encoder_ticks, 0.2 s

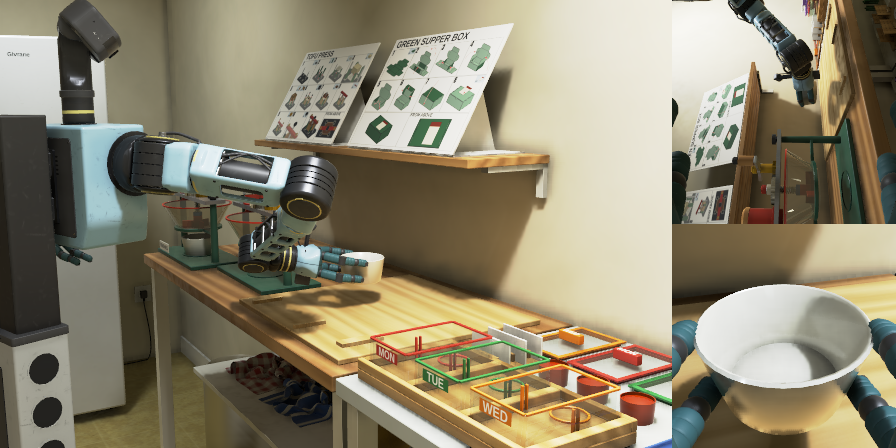R joints 81 60 -124 126 -12 -101 -147, 489 -337 96, 82 -55 -19, -56 -83 0, 89, tips 19 -52 132, 19 52 132, -19 45 131, -19 -45 131. L joints 71 130 -127 131 -13 76 40, 164 236 155, 21 -98 3, 3 -3 -100, 112, tips 19 66 131, 19 -66 131, -19 -66 131, -19 66 131. Torso joints 713. Base. Camera -716 -1352 448, 74 65 -16, 66 -75 -1
2967,2729,639,3483,1912,894,380,89,19,-52,132,19,52,132,-19,45,131,-19,-45,131,2858,3527,598,3538,1903,2917,2504,112,19,66,131,19,-66,131,-19,-66,131,-19,66,131,713,0,0,2048

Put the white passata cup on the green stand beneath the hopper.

2935,2675,604,3537,1831,869,372,74,19,-31,132,19,17,130,-19,10,125,-19,-9,125,2857,3527,599,3539,1903,2916,2505,112,19,66,131,19,-66,131,-19,-66,131,-19,66,131,713,0,0,2048
